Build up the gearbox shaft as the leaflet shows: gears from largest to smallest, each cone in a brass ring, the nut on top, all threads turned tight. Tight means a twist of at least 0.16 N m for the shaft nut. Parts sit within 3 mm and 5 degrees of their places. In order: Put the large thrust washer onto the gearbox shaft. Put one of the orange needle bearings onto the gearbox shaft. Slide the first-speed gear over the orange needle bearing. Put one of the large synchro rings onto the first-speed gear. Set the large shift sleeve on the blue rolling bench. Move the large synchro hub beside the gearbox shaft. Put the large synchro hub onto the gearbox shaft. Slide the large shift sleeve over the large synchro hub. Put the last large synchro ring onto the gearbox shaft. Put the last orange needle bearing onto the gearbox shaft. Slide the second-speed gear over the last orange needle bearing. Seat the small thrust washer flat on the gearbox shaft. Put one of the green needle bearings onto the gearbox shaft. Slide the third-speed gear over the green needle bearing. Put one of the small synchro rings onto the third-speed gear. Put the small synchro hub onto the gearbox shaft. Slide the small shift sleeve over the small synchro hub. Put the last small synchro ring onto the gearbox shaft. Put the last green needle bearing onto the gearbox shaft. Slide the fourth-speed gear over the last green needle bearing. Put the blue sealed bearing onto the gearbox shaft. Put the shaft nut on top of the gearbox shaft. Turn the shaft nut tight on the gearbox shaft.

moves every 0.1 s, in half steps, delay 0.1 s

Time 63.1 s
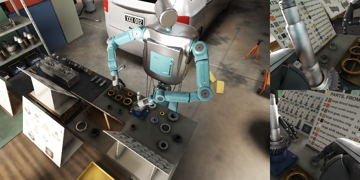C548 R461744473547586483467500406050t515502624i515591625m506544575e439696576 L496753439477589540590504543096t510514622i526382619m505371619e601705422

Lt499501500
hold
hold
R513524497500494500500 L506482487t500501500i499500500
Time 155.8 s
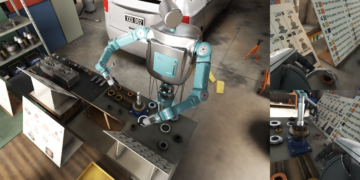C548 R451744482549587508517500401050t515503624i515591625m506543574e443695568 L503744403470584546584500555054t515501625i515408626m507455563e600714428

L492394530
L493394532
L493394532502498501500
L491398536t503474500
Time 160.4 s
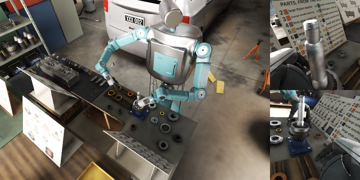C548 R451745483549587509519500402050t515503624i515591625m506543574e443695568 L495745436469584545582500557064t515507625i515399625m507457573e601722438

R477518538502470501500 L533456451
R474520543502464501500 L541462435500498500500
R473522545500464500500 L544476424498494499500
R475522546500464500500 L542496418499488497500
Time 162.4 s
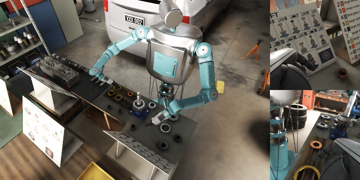C548 R440760506534587537574501432050t515503624i515591625m506543574e443699556 L515744397463587534567500574051t515499625i515408626m507456574e615714429

R517544493 Lt500490500i500510500
R506538496 Lt500496500i500504500
R501524498 Lt501483498i501516498m500500498
R500508500 Lt500499500i500502500m500500501
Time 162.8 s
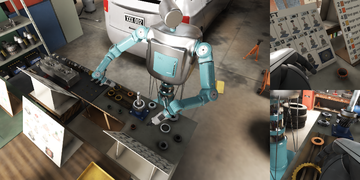C548 R444768504534587537574500432050t515503624i515591625m506543574e446704554 L515744397463587534567500574032t515486625i515421625m507456573e615714429

Lt500496500i500505500m500500501
Lt499505500i499495500
Li500497500
Rt500506500i500494500
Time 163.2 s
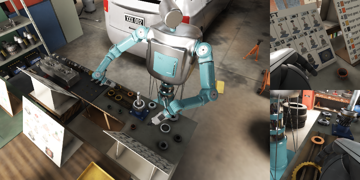C548 R444768505534587537574500432050t515503624i515591625m506543574e446703554 L515744397463587534567500574031t515485624i515422625m507456574e615714429

Lt500501500
R502500501t500505500i500494500
Rt500505500i500494500
Ri500494500
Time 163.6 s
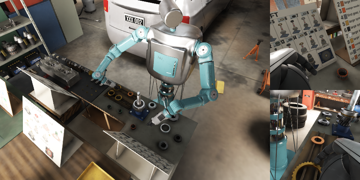C548 R444768505534587537574500432041t515508624i515584625m506543574e446703554 L515744397463587534567500574033t515487624i515420625m507456574e615714429

Rt500504500i500494500
Rt500504500i500499500
Rt499500500i500499500
Rt500510499i501489499m500500498
Rt501520498i502479497m500500497
Rt502527495i503473494m500500497
Rm500500497
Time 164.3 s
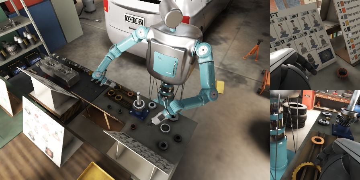C548 R444768505534587537574500432036t515511624i515580625m506544573e446703554 L515744397463587534567500574033t515487624i515420625m507456574e615714429

Rm500500497
Rm500500497
Ri502473494m500500497
hold
Rm500500497
R499498502
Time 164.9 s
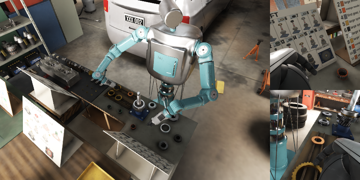C548 R444768505534587537574500432036t516511625i515580625m506544567e446703554 L515744397463587534567500574033t515487624i515420625m507456574e615714429

R500480500m500500497
R501460498500502500500
R508446488500506500500
R515440478500510500500m500501499
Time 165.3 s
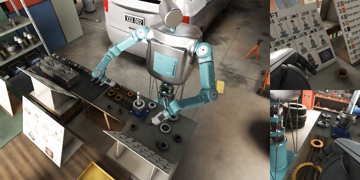C548 R444763504534587536573500432036t516511625i515580625m506544564e445702556 L515744397463587534567500574033t515487624i515420626m507456574e615714429

R528436460500518500500
R538432445501524498500e490480515
R546430438501528498500
R547430436500528500500
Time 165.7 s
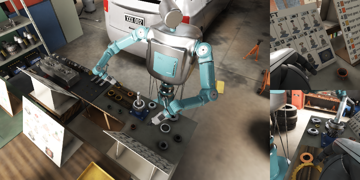C548 R451750495538587532563501423036t516511625i515580625m506545563e443698560 L515744397463587534568500574033t515487624i515420626m507456574e615715429

R547430436498530499500
R545430435498530499500
R544430437499528497500
R547430436499528497500
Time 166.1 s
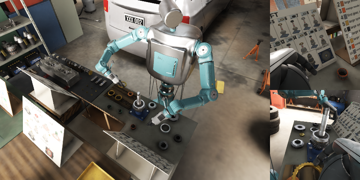C548 R462733480545587522544500410036t516511625i515580625m506545563e441696560 L515744397463587534567500574033t515487624i515420625m507456574e615715429

R547432436500530500500
R546430438500530500500
R546430438498528499500
R547430436498528499500
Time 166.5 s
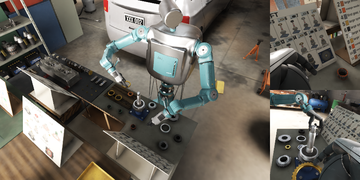C548 R471721469548587514527501404036t516511625i515580625m506545563e440695555 L515744397463587534567500574033t515487624i515420626m507456574e615715429

R548434434498530499500
R551438433500530500500
R553450428501530498500
R555464424501528498500
